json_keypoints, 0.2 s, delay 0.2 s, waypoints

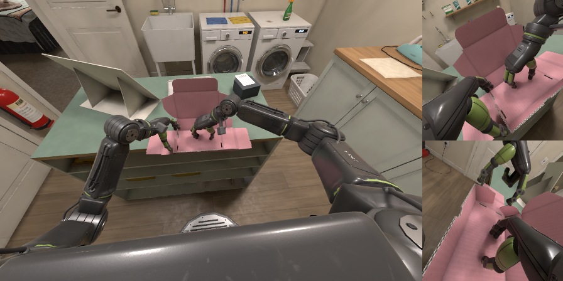R 490 -16 867, 1 -1 -100, 28 96 0, 50, tips 16 13 124, 23 80 124, 6 77 124, -10 41 62, -22 40 56. L 454 111 929, -1 -27 -96, -97 25 -6, 90, tips 15 7 124, 23 -100 125, 6 -96 126, -10 -40 66, -21 -39 59. Base. Head -6 55. Camera 91 -7 1403, 57 -6 -82, -11 -99 0
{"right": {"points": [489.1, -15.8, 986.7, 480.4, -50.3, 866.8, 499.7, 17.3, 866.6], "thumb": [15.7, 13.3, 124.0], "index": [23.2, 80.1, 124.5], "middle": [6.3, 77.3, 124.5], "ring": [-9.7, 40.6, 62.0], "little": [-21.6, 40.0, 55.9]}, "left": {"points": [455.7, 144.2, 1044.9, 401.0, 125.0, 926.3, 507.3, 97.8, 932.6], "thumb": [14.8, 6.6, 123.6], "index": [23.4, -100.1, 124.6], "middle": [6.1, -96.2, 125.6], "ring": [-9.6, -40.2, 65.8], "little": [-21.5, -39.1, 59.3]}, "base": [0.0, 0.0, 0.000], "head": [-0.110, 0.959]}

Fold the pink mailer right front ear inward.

{"right": {"points": [487.6, -17.8, 969.7, 479.6, -46.3, 850.2, 494.9, 7.2, 849.3], "thumb": [15.6, 18.9, 124.1], "index": [23.1, 79.4, 124.9], "middle": [6.3, 78.0, 124.7], "ring": [-9.9, 41.1, 62.4], "little": [-20.6, 39.9, 55.4]}, "left": {"points": [443.1, 101.3, 1072.6, 379.7, 102.2, 958.3, 479.1, 74.9, 949.7], "thumb": [15.3, 2.7, 125.2], "index": [23.3, -96.9, 125.8], "middle": [6.1, -96.2, 124.5], "ring": [-9.6, -40.2, 66.8], "little": [-21.3, -39.1, 59.4]}, "base": [-0.2, 0.0, 0.000], "head": [-0.100, 0.954]}
